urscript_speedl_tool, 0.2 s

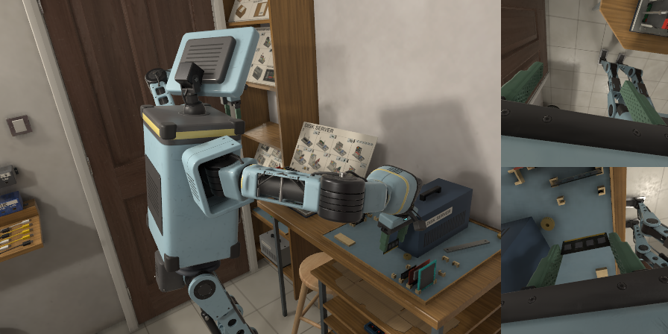R 355 695 951, -8 98 15, -86 1 -51, 67. L -129 442 1648, 0 100 0, 43 0 -90, 110. Base. Camera 791, -4 39 92, 99 12 0

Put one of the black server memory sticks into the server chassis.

speedl(in_tool([-0.224, -0.033, -0.004, 0.00, 0.00, 0.00]), a=5) # right
rq_move(123) # right
speedl(in_tool([0.000, 0.000, 0.000, 0.00, 0.00, 0.00]), a=5) # left
rq_move(0) # left
set_base([0.000, 0.000, 0.00])
